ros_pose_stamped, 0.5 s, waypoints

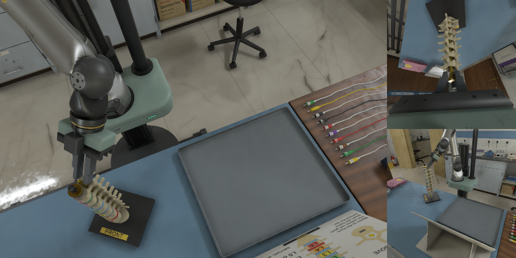R 435 -72 337, 43 -49 -76, 75 66 0, 18. Base. Camera 732 115 904, -47 12 -87, 37 92 -7
pose: {position: {x: 0.4349, y: -0.0719, z: 0.3369}, orientation: {x: 0.383, y: 0.856, z: -0.143, w: 0.316}}
gripper: {position: 0.0176}
base: {forward: 0.0000, left: 0.0000, turn_left: 0.000}

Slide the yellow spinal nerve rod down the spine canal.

pose: {position: {x: 0.4078, y: -0.0414, z: 0.4087}, orientation: {x: 0.384, y: 0.856, z: -0.143, w: 0.316}}
base: {forward: 0.0000, left: -0.0001, turn_left: 0.000}
